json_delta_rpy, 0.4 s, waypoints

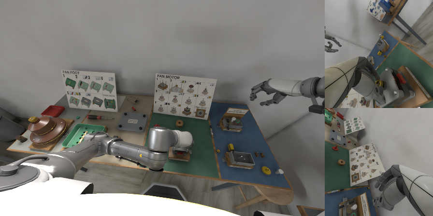R 541 -387 329, 27 -8 -96, 71 69 14, 24, tips 15 30 134, 25 70 135, 7 71 135, -11 44 71. L 385 -61 134, 42 4 -91, -14 99 -2, 10, tips 17 -32 122, 18 -69 123, 7 -48 70, -11 -45 64. Base. Head 7 49. Camera 130 8 682, 65 9 -75, 13 -99 0

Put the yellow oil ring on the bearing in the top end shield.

{"right": {"position": {"x": 0.9, "y": -0.6, "z": -0.6}, "rotation": {"roll": 0.0, "pitch": 0.1, "yaw": 0.0}, "grip": 0.24, "thumb": {"thumb_x": -0.1, "thumb_y": -0.3, "thumb_z": -0.1}, "index": {"index_x": 0.0, "index_y": -0.5, "index_z": 0.0}, "middle": {"middle_x": 0.0, "middle_y": -0.1, "middle_z": -0.6}, "ring": {"ring_x": 0.0, "ring_y": 0.0, "ring_z": -0.3}}, "left": {"position": {"x": 2.8, "y": 2.1, "z": -3.9}, "rotation": {"roll": -0.1, "pitch": 0.4, "yaw": 0.1}, "grip": 0.00, "thumb": {"thumb_x": -0.1, "thumb_y": -3.7, "thumb_z": -0.5}, "index": {"index_x": -0.3, "index_y": 2.2, "index_z": -1.1}, "middle": {"middle_x": -0.1, "middle_y": 0.3, "middle_z": 1.5}, "ring": {"ring_x": 0.0, "ring_y": 0.0, "ring_z": -0.1}}, "base": {"forward": -0.1, "left": -0.1, "turn_left": 0.0}}
